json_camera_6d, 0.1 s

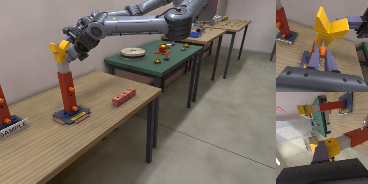R -391 -239 1007, -53 68 -51, 21 69 70, 0. L -321 -160 945, -61 26 74, 56 -52 65, 20. Base. Camera 629, 1 -89 -45
{"right": {"position": [-0.391, -0.239, 1.007], "rotation": [-0.823, -0.259, 0.506, 0.211, 0.687, 0.695], "gripper": 0.000}, "left": {"position": [-0.321, -0.160, 0.945], "rotation": [-0.558, -0.811, -0.174, 0.558, -0.522, 0.645], "gripper": 0.020}, "base": [0.000, 0.000, 0.000]}

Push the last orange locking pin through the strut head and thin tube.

{"right": {"position": [-0.389, -0.238, 1.006], "rotation": [-0.827, -0.255, 0.501, 0.210, 0.687, 0.696], "gripper": 0.000}, "left": {"position": [-0.336, -0.165, 0.955], "rotation": [-0.556, -0.812, -0.176, 0.557, -0.522, 0.646], "gripper": 0.000}, "base": [0.000, 0.000, 0.000]}
